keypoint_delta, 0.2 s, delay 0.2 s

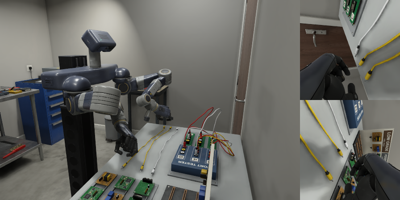R -115 450 750, -27 74 -62, 92 0 -39, 10, tips 17 29 107, 18 64 108, 7 43 74, -10 41 66, -21 39 60. L 97 458 1207, 12 74 66, -98 0 18, 10, tips 17 -29 106, 18 -65 108, 6 -43 74, -10 -40 66, -21 -39 60. Base. Camera 508, 0 26 97, 100 0 0

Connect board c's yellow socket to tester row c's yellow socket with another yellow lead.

R499527509493494496501494492t500500500i500500500m500500500l499500499 L496520494504495504495495506t500500500i500500500m500500500r500500500l500500500 B500500500
